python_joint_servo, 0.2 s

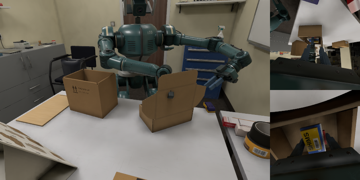R joints 80 3 -91 61 -101 82 -132, 536 26 49, 6 1 -100, 21 -98 0, 69. L joints 76 60 -81 75 137 -72 88, 526 265 164, 7 -80 -59, 99 -3 15, 30. Torso joints 314. Base. Camera 1132 -218 478, -89 15 -43, 18 98 -2
right.servo_j([1.388, 0.046, -1.585, 1.072, -1.763, 1.425, -2.311])
right.gripper.move(0.069)
left.servo_j([1.332, 1.054, -1.405, 1.316, 2.391, -1.252, 1.531])
left.gripper.move(0.030)
torso.move(0.314)
base.move(0.000, 0.000, 0.000)

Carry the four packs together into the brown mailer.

right.servo_j([1.354, 0.037, -1.604, 1.046, -1.782, 1.385, -2.321])
right.gripper.move(0.064)
left.servo_j([1.277, 0.970, -1.359, 1.126, 2.502, -1.272, 1.511])
